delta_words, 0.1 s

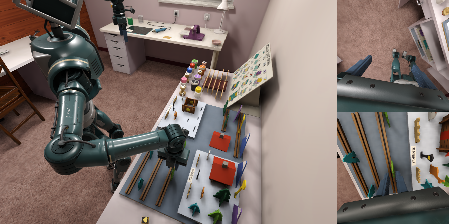R 21 632 316, 0 100 1, 95 0 -32, 19. L -281 400 1070, 0 100 0, 41 0 -91, 110. Base. Camera 1601, 0 71 71, 100 0 0

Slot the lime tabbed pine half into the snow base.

R down 1 near 3 tipaway 0 L right 0 B500500500
